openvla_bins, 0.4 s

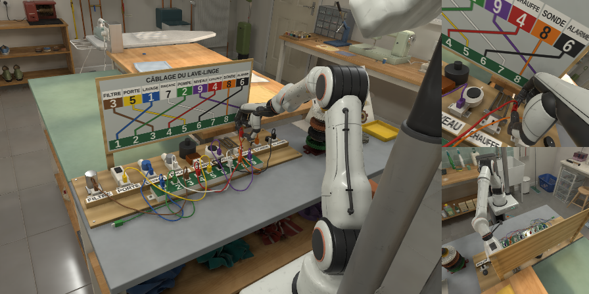R 87 -48 1376, -30 80 52, -52 -60 61, 3, tips 22 47 155, 26 78 157, 9 64 89, -14 61 79, -31 59 72. Base. Camera 727, 6 -86 -51

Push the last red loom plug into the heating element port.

135 146 123 128 127 128 0 128 130 127 128 126 127 128 128 128 128 128 128 128 128 128 128 128 128
